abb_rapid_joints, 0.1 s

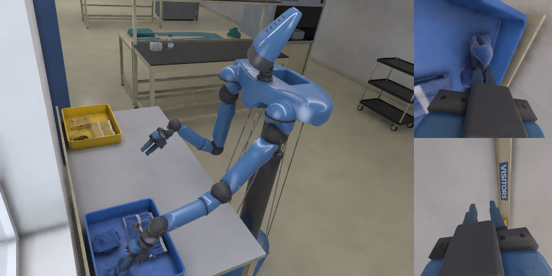R joints 12 -2 131 9 -80 -99, 540 -275 1018, 77 0 -64, 64 0 77, 31. L joints 10 45 47 8 -55 77, 803 323 910, 60 0 -80, 80 -1 60, 9. Torso joints 687. Base. Camera 954 1096 2045, -43 -73 -54, -89 44 11
T_ROB_R: MoveAbsJ [11.7,-1.6,131.3,9.2,-80.3,-99.3], vmax, fine, tool0;
T_ROB_R: g_MoveTo 31.0;
T_ROB_L: MoveAbsJ [10.4,44.7,46.6,7.7,-55.3,76.9], vmax, fine, tool0;
T_ROB_L: g_MoveTo 8.8;
Set_torso [686.7];
Set_base [0.0,0.0,0.0];

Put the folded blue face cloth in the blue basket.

T_ROB_L: MoveAbsJ [10.4,45.4,43.9,7.4,-54.8,76.8], vmax, fine, tool0;
T_ROB_L: g_MoveTo 4.4;
Set_base [0.1,0.0,0.0];
